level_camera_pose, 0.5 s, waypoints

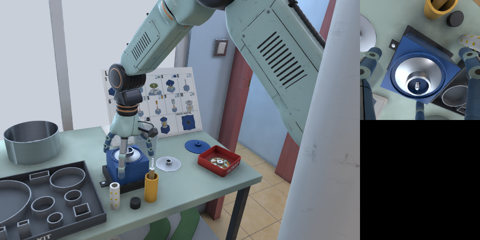R -120 421 621, 0 100 0, -85 0 -52, 142, tips 0 -80 147, 70 41 147, -70 41 147. Camera 503, 4 41 91, 99 -10 0
R470605405500600500415500448142t500500500i500500500m500500500

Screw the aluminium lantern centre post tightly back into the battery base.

R470600405500600500414500449142t500499500i501500500m499501500
